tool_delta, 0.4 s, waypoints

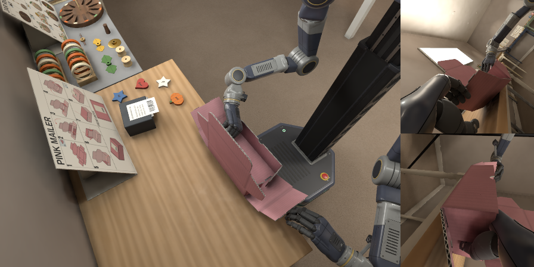R 37 798 413, -64 57 -51, 58 -8 -81, 0, tips 16 41 125, 22 53 125, 1 52 126, -12 52 121, -27 59 108. L 250 771 122, -66 63 42, 33 74 -59, 41, tips 15 -19 124, 21 -75 125, 4 -74 125, -12 -76 121, -27 -78 109. Base. Camera 832, -4 87 48, 100 5 0

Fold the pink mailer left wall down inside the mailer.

R504499504499498500501t505530486i497484492m503489494r501495498l500500500 L498431523525503516501t500500500i500500500m500497501r500500500l500500500 B500500500
